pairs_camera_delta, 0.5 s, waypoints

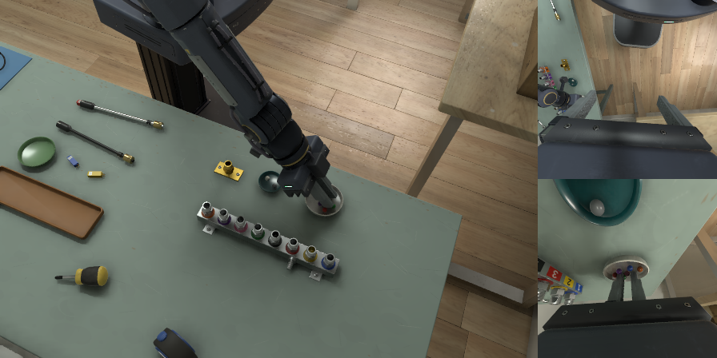R 116 36 900, 54 63 56, 41 -78 48, 12. L 88 -411 806, -2 52 86, 56 -70 44, 110. Camera 808, 2 -52 -85

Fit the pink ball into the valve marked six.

R: position x=+0 y=+0 z=+0 grip=-3 | L: position x=+1 y=+0 z=+0
